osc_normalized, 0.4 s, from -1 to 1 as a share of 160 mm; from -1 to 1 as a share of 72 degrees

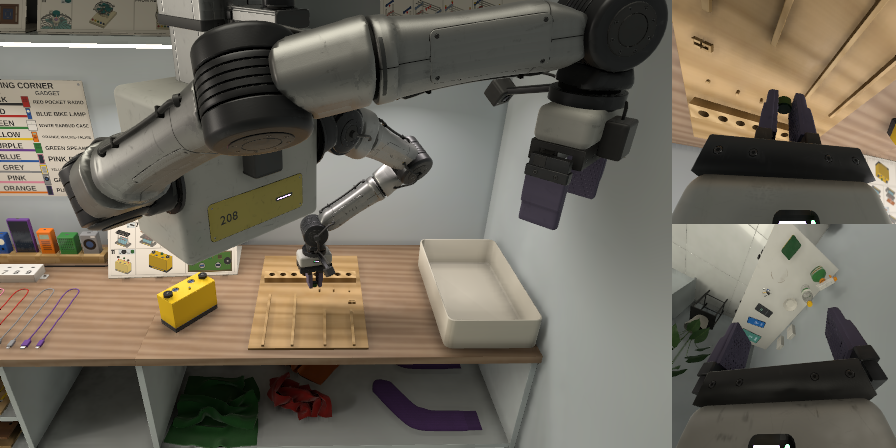R 577 33 723, 0 0 -100, 0 100 0, 94. L -152 367 96, 0 0 -100, -49 -87 0, 17. Base. Camera 735 -486 944, -60 64 -47, 72 69 2

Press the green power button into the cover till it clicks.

[0.000, 0.000, 0.000, 0.000, 0.000, 0.000, -1.00, -0.344, -0.462, 0.092, 0.000, 0.000, 0.000, 1.00, 0.000, 0.000, 0.000]
